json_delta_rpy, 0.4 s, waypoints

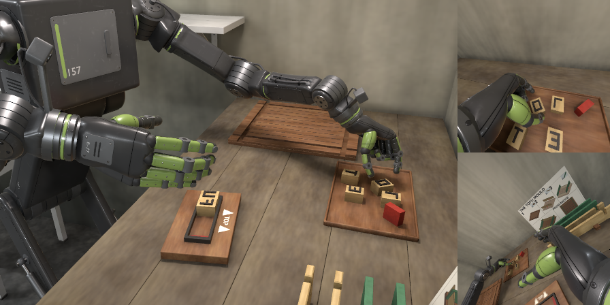R 536 -170 298, 10 97 -23, 99 -13 -11, 96, tips 15 -12 123, 21 106 124, 4 106 125, -13 107 122, -28 104 102. L 682 351 65, 37 -29 -88, -61 -79 0, 33, tips 15 -13 125, 15 -80 125, 6 -43 74, -10 -41 66, -21 -39 59. Base. Camera 923 -562 538, -55 71 -44, 80 61 0

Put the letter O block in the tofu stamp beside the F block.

{"right": {"position": {"x": 0.0, "y": -0.2, "z": -0.1}}, "left": {"position": {"x": 3.7, "y": 3.3, "z": -1.1}, "rotation": {"roll": 0.0, "pitch": 0.1, "yaw": 0.3}, "thumb": {"thumb_x": -0.1, "thumb_y": 0.2, "thumb_z": 0.0}, "index": {"index_x": 0.0, "index_y": -0.5, "index_z": 0.0}, "middle": {"middle_x": 0.0, "middle_y": -0.5, "middle_z": -0.7}, "ring": {"ring_x": 0.0, "ring_y": 0.0, "ring_z": -0.1}, "little": {"little_x": 0.3, "little_y": 0.0, "little_z": 0.2}}}
